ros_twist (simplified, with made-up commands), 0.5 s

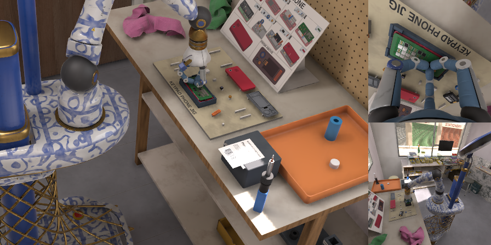R 459 15 37, 2 -8 -100, -12 99 -9, 5, tips 0 -10 133, 9 5 133, -9 5 133. Base. Camera -265 -1440 1351, 32 66 -68, 93 -35 10

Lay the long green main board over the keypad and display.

twist: {linear: {x: 0.000, y: 0.000, z: -0.011}, angular: {x: 0.00, y: 0.00, z: 0.00}}
gripper: {position: 0.005}
thumb: {thumb_x: 0.000, thumb_y: -0.012, thumb_z: 0.006}
index: {index_x: 0.014, index_y: 0.008, index_z: 0.010}
middle: {middle_x: -0.016, middle_y: 0.010, middle_z: 0.010}
cmd_vel: {linear: {x: 0.000, y: 0.000}, angular: {z: 0.000}}
